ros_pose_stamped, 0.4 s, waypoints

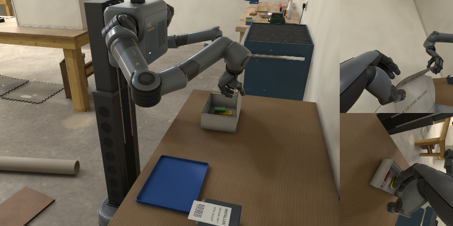R 486 -28 238, 44 48 -76, -90 31 -32, 37, tips 17 20 124, 26 73 124, 6 73 124, -15 73 121. L 391 315 271, 33 -78 -53, -57 28 -77, 37, tips 17 -20 123, 26 -73 125, 6 -73 125, -15 -74 121. Base. Camera 660 -1161 741, -34 82 -47, 93 37 -2
right_pose: {position: {x: 0.4857, y: -0.0276, z: 0.2378}, orientation: {x: -0.586, y: 0.734, z: 0.053, w: 0.340}}
right_gripper: {position: 0.0365}
right_thumb: {thumb_x: 0.0170, thumb_y: 0.0200, thumb_z: 0.1237}
right_index: {index_x: 0.0259, index_y: 0.0727, index_z: 0.1244}
right_middle: {middle_x: 0.0056, middle_y: 0.0732, middle_z: 0.1244}
right_ring: {ring_x: -0.0149, ring_y: 0.0734, ring_z: 0.1211}
left_pose: {position: {x: 0.3913, y: 0.3149, z: 0.2707}, orientation: {x: 0.351, y: -0.800, z: 0.485, w: 0.005}}
left_gripper: {position: 0.0372}
left_thumb: {thumb_x: 0.0166, thumb_y: -0.0195, thumb_z: 0.1233}
left_index: {index_x: 0.0259, index_y: -0.0733, index_z: 0.1246}
left_middle: {middle_x: 0.0056, middle_y: -0.0732, middle_z: 0.1248}
left_ring: {ring_x: -0.0150, ring_y: -0.0737, ring_z: 0.1210}
base: {forward: 0.0000, left: 0.0000, turn_left: 0.000}

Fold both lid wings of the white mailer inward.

right_pose: {position: {x: 0.4870, y: -0.0277, z: 0.2369}, orientation: {x: -0.586, y: 0.734, z: 0.054, w: 0.339}}
right_gripper: {position: 0.0366}
right_index: {index_x: 0.0257, index_y: 0.0728, index_z: 0.1244}
right_middle: {middle_x: 0.0056, middle_y: 0.0733, middle_z: 0.1243}
right_ring: {ring_x: -0.0153, ring_y: 0.0732, ring_z: 0.1211}
left_pose: {position: {x: 0.3971, y: 0.3320, z: 0.2678}, orientation: {x: 0.194, y: -0.884, z: 0.419, w: -0.073}}
left_gripper: {position: 0.0361}
left_thumb: {thumb_x: 0.0165, thumb_y: -0.0201, thumb_z: 0.1233}
left_index: {index_x: 0.0255, index_y: -0.0736, index_z: 0.1244}
left_middle: {middle_x: 0.0056, middle_y: -0.0735, middle_z: 0.1243}
left_ring: {ring_x: -0.0149, ring_y: -0.0734, ring_z: 0.1209}
